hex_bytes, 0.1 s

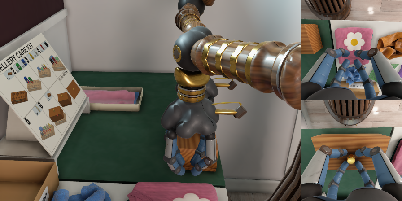R 139 550 943, 0 100 -1, -77 -1 -64, 42, tips 0 -33 177, 29 0 176, 0 29 177, -30 0 176. L 85 488 649, 0 100 1, 67 0 -74, 27, tips 0 24 179, 24 0 179, 0 -23 179, -23 -1 179. Base. Camera 652, 0 44 90, 100 1 0

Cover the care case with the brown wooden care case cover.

800800800800800800BCC8008008007F38007FA800800800800800800800800800800800800DBD800800800800800800800800800800800800800800800
